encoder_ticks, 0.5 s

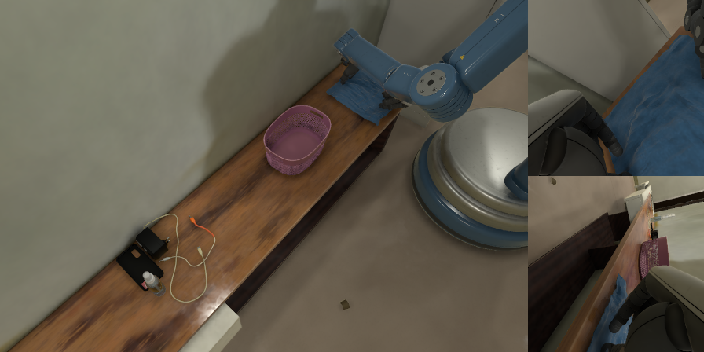R joints 22 -2 -91 81 -4 -34 -21, 361 396 19, 60 24 -76, -35 94 2, 6, tips 20 47 177, 22 87 179, 9 62 105, -14 57 93, -30 56 85. L joints -8 47 -12 91 80 -49 -83, 544 450 22, 23 8 -97, -35 94 0, 14, tips 20 -39 177, 22 -87 178, 9 -61 105, -14 -57 94, -30 -55 85. Torso joints 256. Camera -334 1273 1038, 49 -24 -84, -45 -89 -1
2298,2021,1014,2964,2000,1663,1811,6,20,47,177,22,87,179,9,62,105,-14,57,93,-30,56,85,1952,2584,1916,3084,2960,1495,1102,14,20,-39,177,22,-87,178,9,-61,105,-14,-57,94,-30,-55,85,256

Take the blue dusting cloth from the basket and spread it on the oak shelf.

2299,2020,1013,2958,2003,1661,1811,0,21,57,177,23,74,179,8,62,105,-14,58,93,-30,56,85,1951,2582,1916,3080,2964,1495,1095,0,21,-51,176,22,-77,178,9,-62,106,-14,-57,94,-30,-56,84,256
